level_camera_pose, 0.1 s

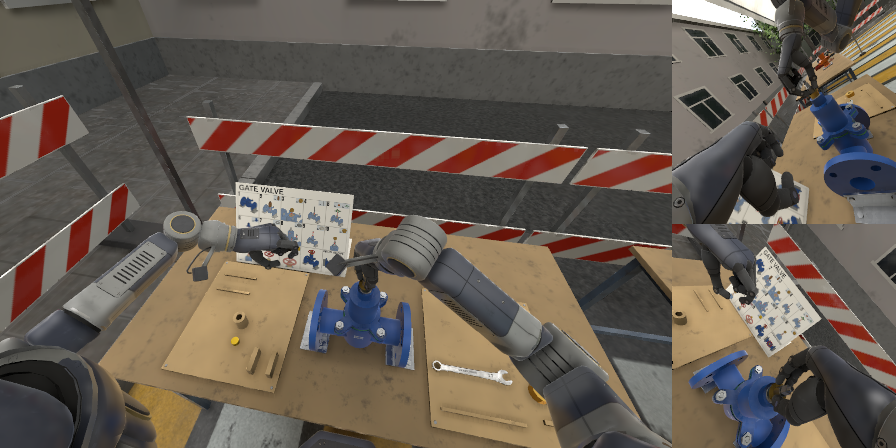R 67 482 314, 1 100 -8, -24 9 97, 11, tips 16 32 123, 23 61 123, 6 57 122, -10 41 60, -21 40 55. L -123 517 393, 44 89 9, -87 45 -18, 13, tips 18 -27 107, 17 -67 107, 6 -43 74, -10 -40 66, -22 -39 59. Base. Camera 1515, 0 70 71, 100 0 0
R517620329501600492476509597011t500500500i500500500m500500500r500500500l500500500 L469629348544589509413545482013t500500500i500500500m500500500r500500500l500500500 B500500500

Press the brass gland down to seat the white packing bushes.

R517625328502600492476508597018t499498501i500504502m501505503r500500502l500499501 L469629349544589509413545482013
